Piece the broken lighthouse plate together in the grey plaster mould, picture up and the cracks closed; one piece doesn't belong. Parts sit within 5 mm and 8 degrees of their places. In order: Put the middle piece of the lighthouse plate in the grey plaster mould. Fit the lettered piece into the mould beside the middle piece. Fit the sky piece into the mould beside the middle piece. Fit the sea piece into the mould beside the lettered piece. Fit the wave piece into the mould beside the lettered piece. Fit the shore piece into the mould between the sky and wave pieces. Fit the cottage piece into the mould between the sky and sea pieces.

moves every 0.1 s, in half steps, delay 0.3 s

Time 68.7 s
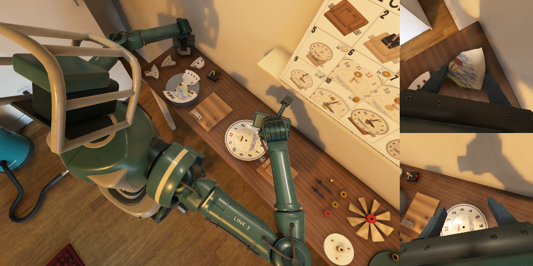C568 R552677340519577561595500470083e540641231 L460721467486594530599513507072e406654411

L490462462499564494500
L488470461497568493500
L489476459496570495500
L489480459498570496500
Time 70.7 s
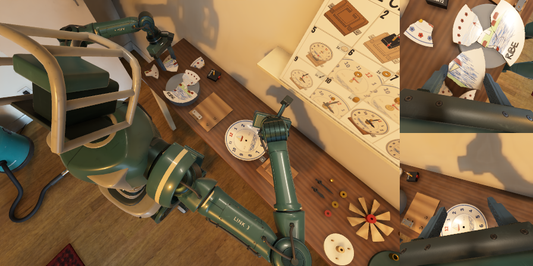C568 R552677340519577561595500470083e540641231 L446701425525594476442495419072e363647414

L477506465497570505500
L478508468498570506500
L479512471498572506500
L480514477498570506500
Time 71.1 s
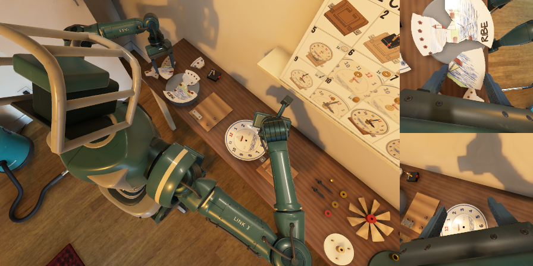C568 R552677340519577561595500470083e540641231 L442702417507593464410491458072e368648415

L483514482498560506500
L489514488499550504500
L493512493499536504500
L497510498501522503500
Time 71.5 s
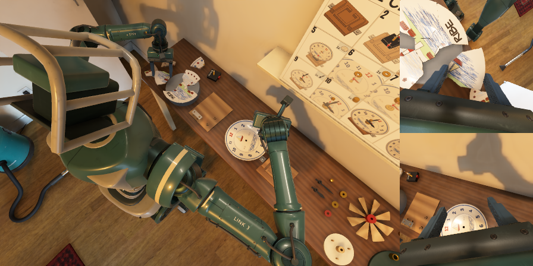C568 R552677340519577561595500470083e540641231 L438704411485592465401487508072e374649416

L499504502502510501500
L499502502
L500500500
hold
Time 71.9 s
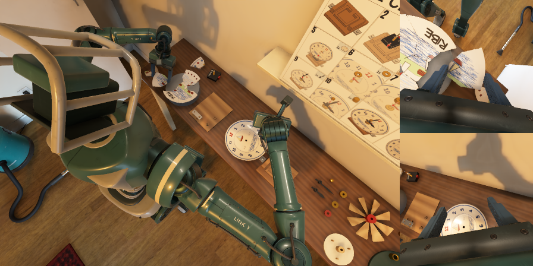C568 R552677340519577561595500470083e540641231 L436707409473592471407484534072e378649416

L503502499
L517510497
L532520492497498501500
R500500500 L538524490497496501500
L533522491498496499500
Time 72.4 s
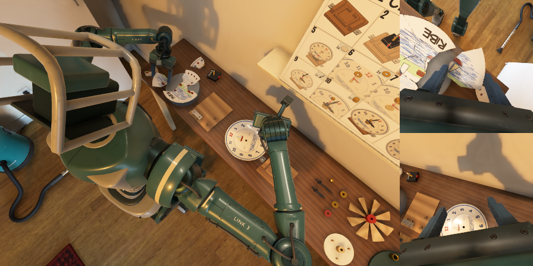C568 R552677340519577561595500470083e540641231 L436707409473592472408484536072e378650416

L519518493
L507512497
L502506501
hold
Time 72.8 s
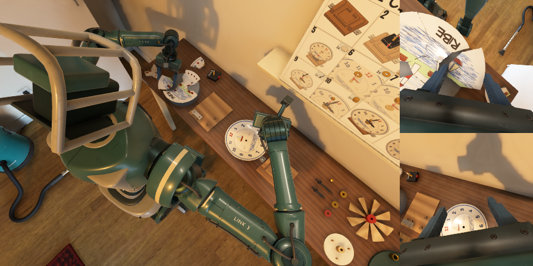C568 R552677340519577561595500470083e540641231 L443711408473591470407484534072e385652415

hold
hold
L498500499499500502510
L498500499499500502508
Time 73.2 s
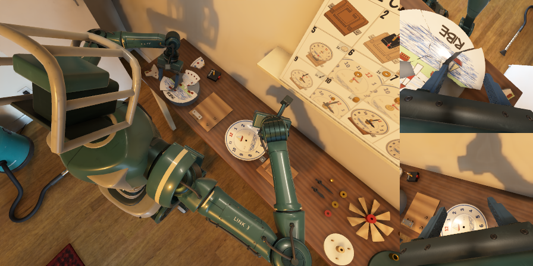C568 R552677340519577561595500470083e540641231 L444713408474592470407485534072e385653415

hold
hold
L499500497498494499500
L501500491498484499500e487496501
L499502487498474499500
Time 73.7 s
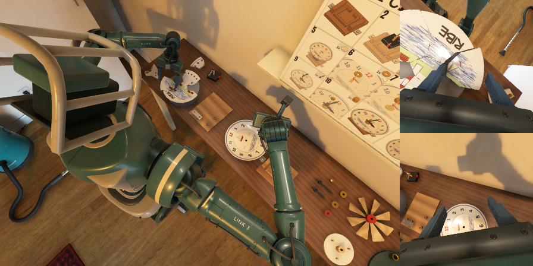C568 R552677340519577561595500470083e540641231 L443713407473591469407484534080e386653415

L499502487498472499500
L502502489499478497500
L510500492498488496500
L514500497498496496500
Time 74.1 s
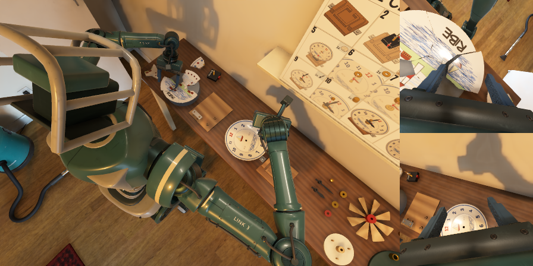C568 R552677340519577561595500470083e540641231 L444713406477591466404485525080e384653415

L516502498501500496500
L514502497501502496500
L511502498
L507500500499500497500
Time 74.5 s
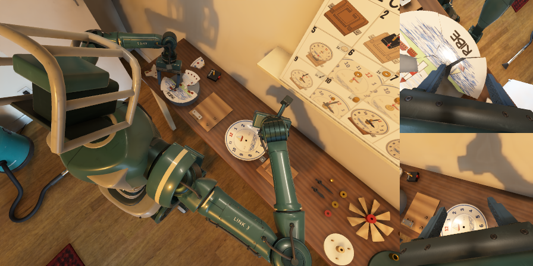C568 R552677340519577561595500470083e540641231 L445713404483591463402487514080e382654415

hold
hold
hold
L499488502500500500504
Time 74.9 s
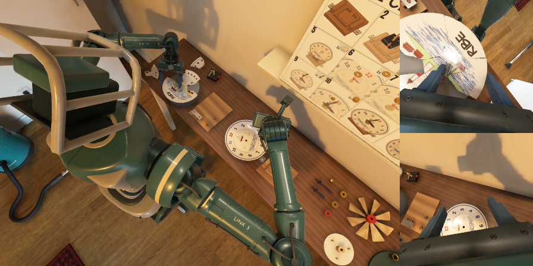C568 R552677340519577561595500470083e540641231 L447714404484592463402489515080e383654415

L496472502
L489450509502498501500
L480434518502496501500
L465428537507488500500
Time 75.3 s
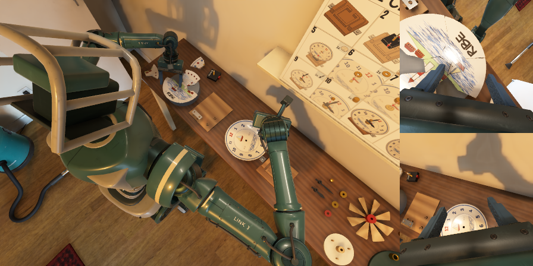C568 R552677340519577561595500470083e540641231 L447712404485592463402490515084e383654415

L451434554512478501500
L441456566516470501500
L435480572519466501500
L435506572519464503500
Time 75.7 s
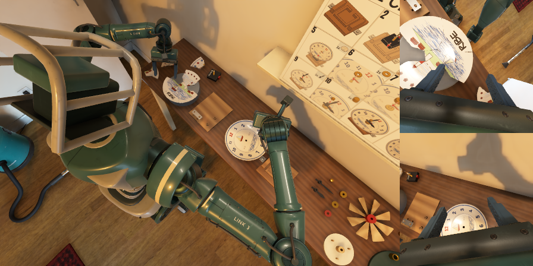C568 R552677340519577561595500470083e540641231 L442699410487593466401489508084e378648416

L435522572519462503500
L440542568520464506500e453502487
L445556560519466508500e460502488
L458566544514472507500
